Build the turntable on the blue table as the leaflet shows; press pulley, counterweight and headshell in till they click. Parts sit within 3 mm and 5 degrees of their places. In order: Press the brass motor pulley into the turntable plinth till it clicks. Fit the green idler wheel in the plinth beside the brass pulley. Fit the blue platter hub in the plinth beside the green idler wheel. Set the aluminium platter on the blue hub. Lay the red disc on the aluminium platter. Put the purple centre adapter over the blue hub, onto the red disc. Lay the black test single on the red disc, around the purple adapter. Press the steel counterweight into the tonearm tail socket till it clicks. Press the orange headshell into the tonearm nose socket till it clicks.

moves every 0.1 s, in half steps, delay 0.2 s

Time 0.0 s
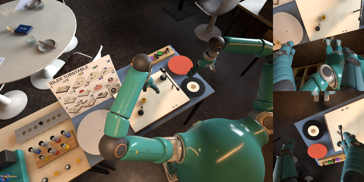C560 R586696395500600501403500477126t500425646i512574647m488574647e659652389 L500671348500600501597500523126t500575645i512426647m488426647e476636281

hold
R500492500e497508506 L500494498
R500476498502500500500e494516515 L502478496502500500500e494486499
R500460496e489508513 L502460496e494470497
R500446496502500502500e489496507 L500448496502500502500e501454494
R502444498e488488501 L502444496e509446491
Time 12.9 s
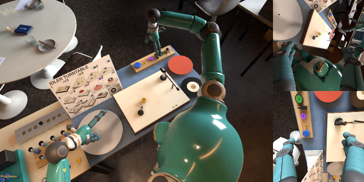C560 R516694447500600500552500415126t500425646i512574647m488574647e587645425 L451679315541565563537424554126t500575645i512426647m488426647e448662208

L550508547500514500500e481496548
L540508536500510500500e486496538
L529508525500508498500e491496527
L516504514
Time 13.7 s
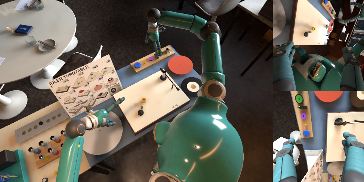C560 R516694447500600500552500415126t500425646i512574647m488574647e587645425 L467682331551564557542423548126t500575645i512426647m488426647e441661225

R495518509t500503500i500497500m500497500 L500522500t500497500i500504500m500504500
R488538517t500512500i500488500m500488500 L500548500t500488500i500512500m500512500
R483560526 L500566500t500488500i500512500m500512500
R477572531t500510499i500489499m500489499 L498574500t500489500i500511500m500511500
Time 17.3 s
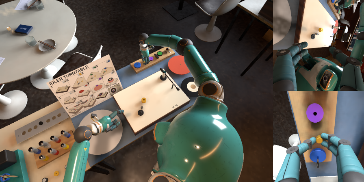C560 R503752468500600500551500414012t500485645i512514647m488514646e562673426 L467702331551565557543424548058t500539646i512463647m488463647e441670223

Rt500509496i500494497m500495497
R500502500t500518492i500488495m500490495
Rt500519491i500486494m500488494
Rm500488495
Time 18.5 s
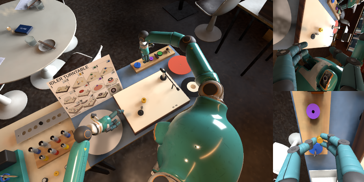C560 R503742463500600500554500416006t500489644i512513646m488511646e565669427 L467702331551565557543424548058t500539646i512463647m488463647e441670223

R495470402498480500500
R495474400498480500500
R493480400498480498500
R493486400498480498500
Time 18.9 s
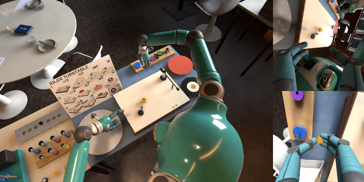C560 R501734443500600501566501425006t500489644i512513646m488511645e572660428 L467702331551565557543424548058t500539646i512463647m488463647e440670223

R492490398498480500500
R494496398498480500500e485488496
R494500396500480500500
R494502396500478500500
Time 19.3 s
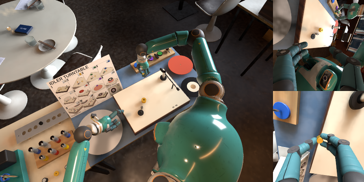C560 R500732420500600500576500435006t500489644i512513646m488511645e573657427 L467702331551565557543424548058t500539646i512463647m488463647e440671223

R494504396498478500500
R492500398498480500500
R492502398498480500500
R494502398500480500500
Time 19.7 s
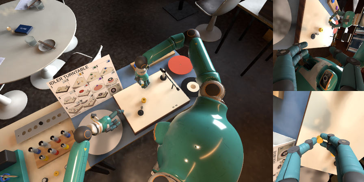C560 R498732397500600500586500449006t500489644i512513646m488511645e566657426 L467702331551565557543424548058t500539646i512463647m488463647e441670223

R494502398500480500500e435500479
R492502398498480498500e431498474
R493502402498480498500
R495500408500482500500
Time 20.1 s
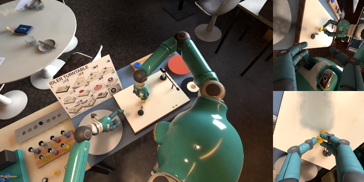C560 R497733375500600500593500463006t500489644i512513646m488511645e553657423 L467702331551565557543424548058t500539646i512463647m488463647e440670223

R498502426500486500500
R496502450498490500500
R497500476498494500500
R499500494
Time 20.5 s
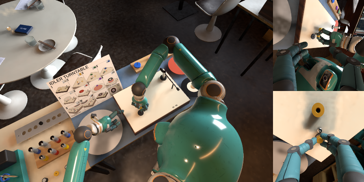C560 R496733356501600500597500474006t500489644i512513646m488511645e539658416 L467702330551565557543424548058t500539646i512463647m488463647e440670223

R500500500
hold
Rt500521488i500480490m500484493
R500502498t500532479i500471484m500475487
R500504496t500533478i500470483m500474486
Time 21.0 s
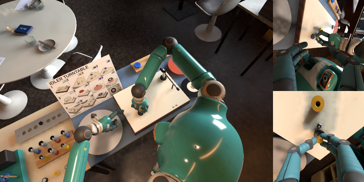C560 R495733354500600500597500476006t500489644i512513646m488511645e537659415 L467702331551565557543424548058t500539646i512463647m488463647e441670223

R500512496t500533478m500474486
R500520498
R500524500i500469483
R500526500
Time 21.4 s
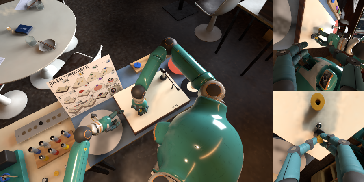C560 R495735354501600500597499476004t500490644i512512646m488510645e536660414 L467702331551565557543424548058t500539646i512463647m488463647e441670223

R502526500
R502528500
R502528500t500532478i500471485m500474486
hold
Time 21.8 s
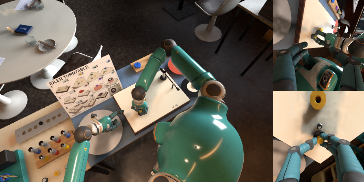C560 R495738354500600500597500476004t500491643i512513646m488510645e535662414 L467702330551565557543424548058t500539646i512463647m488463647e441670223

hold
R504522502500500500500
hold
R506520501
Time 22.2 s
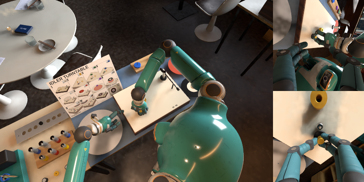C560 R495739354500600500597500476001t500492642i512514646m488506644e535663414 L467703330551565557543424548058t500539646i512463647m488463647e441671223

R506518501
R504504502
R504492502
R504492502
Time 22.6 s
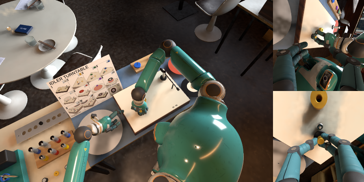C560 R495739354500600500597500476001t500492642i512514646m488506644e535663414 L467702330551565557543424548058t500539646i512463647m488463647e440671223

hold
R504494502
hold
Rt500524486i500476489m500483490
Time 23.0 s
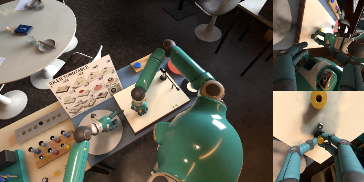C560 R495738354500600500597500476002t500491642i512514646m488506645e535663414 L467702331551565557543424548058t500539646i512463647m488463647e440670223

Rt500509496i500491497m500494497
Rt500499500i500501500m500501500
Rt500498500i500502500m500502500
R504496502t500498500i500503500m500503500
Rt500497499i500503499m500504499
Rt500486501i500512500m500519501
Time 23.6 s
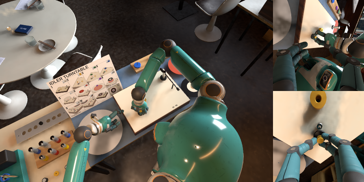C560 R495738353500600500597500476007t500488644i512517647m488507645e535662414 L467702330551565557543424548058t500539646i512463647m488463647e441670223

Rt500473501i500519500m500532501
Rt500468501i500525500m500542499
Rt500479501i500518500m500525500
Rm500510500
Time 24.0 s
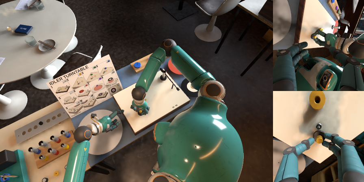C560 R495738354500600500597500476032t500476644i512526647m488522646e535662414 L467702331551565557543424548058t500539646i512463647m488463647e441670223

Rm500499501
R500496500
R500478500e502478498
R501458506
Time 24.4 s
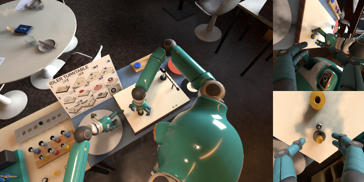C560 R495738354500600500597500476073t500455645i512544647m488546646e535662414 L467702331551565557543424548058t500539646i512463647m488463647e441670223

R510452533500506500500
R519456564500512498500
R524466586500516498500
R527478596500518500500
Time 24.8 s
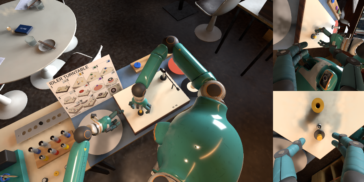C560 R496730357500600500597500474072t500455645i512544647m488544647e539656416 L467702330551565557543424548058t500539646i512463647m488463647e441670223

R528482600500518500500
R527480598500518500500
R527480598500518500500
R529482597502518500500e578484509
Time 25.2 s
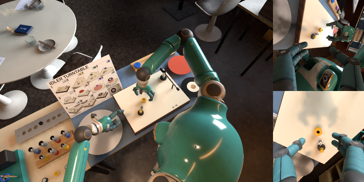C560 R502724377500600500592500462072t500455645i512544647m488544647e559653424 L467702331551565557543424548058t500539646i512463647m488463647e441670223

R529482597502518498500e571482504
R527482598500518498500
R527480598500518500500
R527484598502518500500
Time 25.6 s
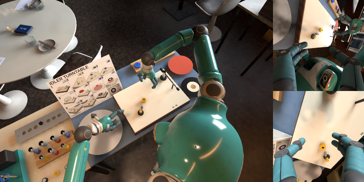C560 R509720399500600500586500449072t500455645i512544647m488544647e577650426 L467702331551565557543424548058t500539646i512463647m488463647e440671223

R527482598502518500500
R527480598500518500500
R527484598500518500500
R527490598502518500500
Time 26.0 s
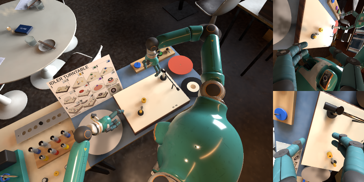C560 R515716420500600500578500438072t500455645i512544647m488544647e589649426 L467702331551565557543424548058t500539646i512463647m488463647e441670223

R527502598502516500500
R527514598502516500500
R527528596502514500500
R527538592502512500500e487510506
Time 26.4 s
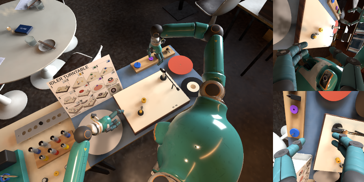C560 R521713442500600499569500428072t500455645i512544647m488544647e594650425 L467702331551565557543424548058t500539646i512463647m488463647e441670223

R526548588502512500500
R524550584502512500500
R526552584500510500500
R526554584500510500500
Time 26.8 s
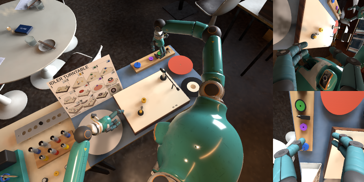C560 R527721463500600500562500421072t500455645i512544647m488544647e592653426 L467702331551565557543424548058t500539646i512463647m488463647e440671223

R523552582502510500500
R521548576502510500500
R517536562502508500500
R511524543502506500500
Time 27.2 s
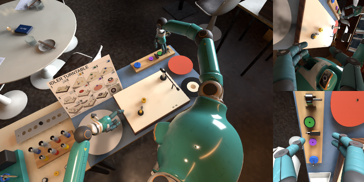C560 R533733481500600499555499417072t500455645i512544647m488544647e583661428 L467702331551565557543424548058t500539646i512463647m488463647e440671223

R507512523
hold
hold
hold
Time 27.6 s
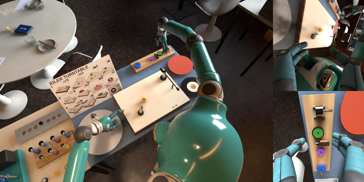C560 R536739491500600499552499414072t500455645i512544647m488544647e575668429 L467702331551565557543424548058t500539646i512463647m488463647e440671223

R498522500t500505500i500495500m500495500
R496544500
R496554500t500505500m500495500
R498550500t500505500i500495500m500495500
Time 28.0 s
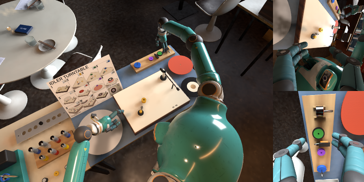C560 R536741491500600500551499414071t500455645i512544647m488544647e574669429 L467702330551565557543424548058t500539646i512463647m488463647e440671223

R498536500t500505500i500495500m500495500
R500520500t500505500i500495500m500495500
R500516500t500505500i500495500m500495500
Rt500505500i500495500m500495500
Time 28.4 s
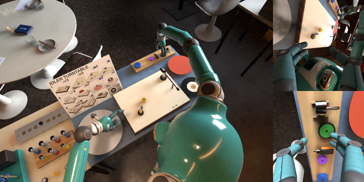C560 R535750491500600499551499414059t500462645i512539646m488538647e571675428 L467702330551565557543424548058t500539646i512463647m488463647e440671223

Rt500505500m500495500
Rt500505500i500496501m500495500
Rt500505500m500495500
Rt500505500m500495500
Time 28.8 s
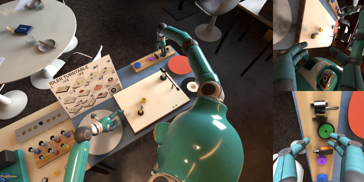C560 R536751491501600499551498414050t500467645i512537645m488532647e570676428 L467702330551565557543424548058t500539646i512463647m488463647e440671223

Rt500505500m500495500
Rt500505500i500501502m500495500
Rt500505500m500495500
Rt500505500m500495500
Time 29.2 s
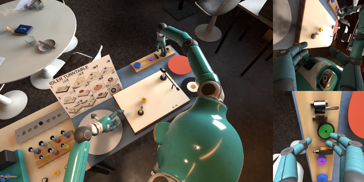C560 R536751491501600499551498414042t500473645i512537645m488527647e570676428 L467702330551565557543424548058t500539646i512463647m488463647e440671223

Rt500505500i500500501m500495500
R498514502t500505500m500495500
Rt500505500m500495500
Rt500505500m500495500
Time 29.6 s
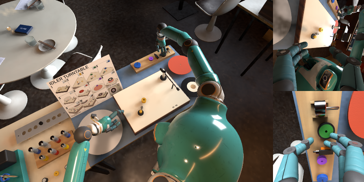C560 R536751491501600499551498414033t500479645i512538645m488521647e570676428 L467702330551565557543424548058t500539646i512463647m488463647e440671223

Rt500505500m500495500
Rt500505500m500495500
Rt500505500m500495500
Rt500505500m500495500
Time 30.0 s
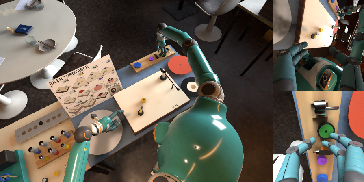C560 R536751491501600499551498414025t500485645i512538645m488515647e570676428 L467702330551565557543424548058t500539646i512463647m488463647e440671223

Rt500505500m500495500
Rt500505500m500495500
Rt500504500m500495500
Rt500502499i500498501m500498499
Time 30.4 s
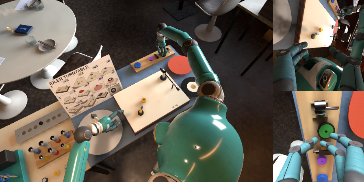C560 R536751491501600499551498414016t500491645i512538645m488510647e570676428 L467702330551565557543424548058t500539646i512463647m488463647e440671223

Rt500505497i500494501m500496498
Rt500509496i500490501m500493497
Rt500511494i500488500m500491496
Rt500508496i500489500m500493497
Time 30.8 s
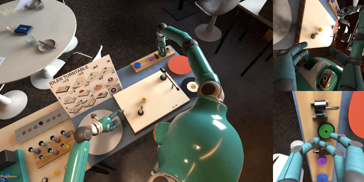C560 R536751491501600499551498414010t500495645i512538645m488506646e570676428 L467702330551565557543424548058t500539646i512463647m488463647e440671223

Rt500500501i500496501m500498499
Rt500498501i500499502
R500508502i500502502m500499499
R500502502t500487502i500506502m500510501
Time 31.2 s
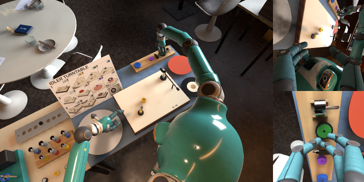C560 R535751491501600499551498414001t500499643i512529644m488505646e570676428 L467702330551565557543424548058t500539646i512463647m488463647e440671223

R500494502t500469503i500511502m500527502
R500486502t500461502i500514502m500533502
R500480500t500469500i500511501m500531500
R504480500t500483498m500519499
